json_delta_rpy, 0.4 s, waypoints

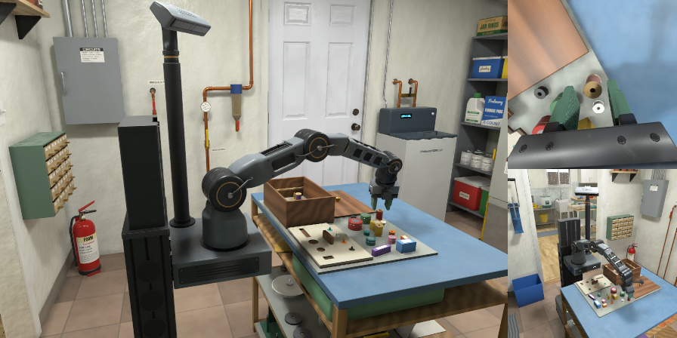R 694 114 71, 9 24 -97, 94 -33 0, 41. Base. Camera -107 -965 561, 25 93 -26, 96 -26 -1

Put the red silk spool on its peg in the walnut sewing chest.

{"arm": {"position": {"x": -0.6, "y": -0.6, "z": -27.9}}}
